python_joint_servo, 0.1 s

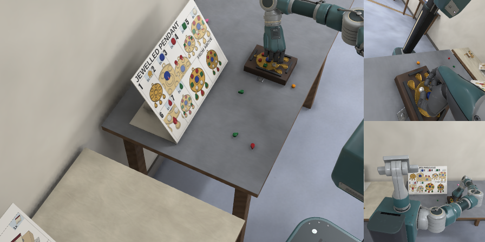R joints 83 47 -93 51 120 -105 -128, 540 -336 41, -1 -1 -100, -69 72 0, 6, tips 18 32 106, 18 62 108, 7 43 72, -10 40 64, -21 39 58. Torso joints 622. Base. Camera -24 870 1471, 38 -44 -81, -78 -62 -3
arm.servo_j([1.450, 0.816, -1.627, 0.888, 2.086, -1.829, -2.237])
arm.gripper.move(0.006)
arm.move_thumb(0.018, 0.032, 0.106)
arm.move_index(0.018, 0.062, 0.108)
arm.move_middle(0.007, 0.043, 0.072)
arm.move_ring(-0.010, 0.040, 0.064)
arm.move_little(-0.021, 0.039, 0.058)
torso.move(0.622)
base.move(0.000, 0.000, 0.000)

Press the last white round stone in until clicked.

arm.gripper.move(0.000)
arm.move_thumb(0.018, 0.036, 0.106)
arm.move_index(0.019, 0.058, 0.108)
arm.move_middle(0.006, 0.044, 0.074)
arm.move_ring(-0.010, 0.040, 0.066)
arm.move_little(-0.021, 0.039, 0.060)
